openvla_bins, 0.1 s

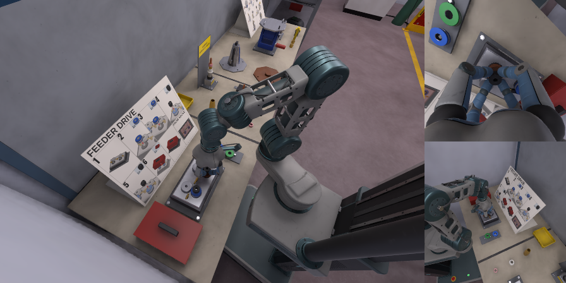R -20 104 730, -7 57 82, -60 63 -49, 21, tips 0 -20 156, 20 0 157, 0 20 157, -20 0 157. Base. Camera 1529, 7 -57 -82

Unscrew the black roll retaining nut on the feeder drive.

128 128 128 132 104 94 9 128 128 128 128 128 128 128 128 128 128 128 128 128 128 128
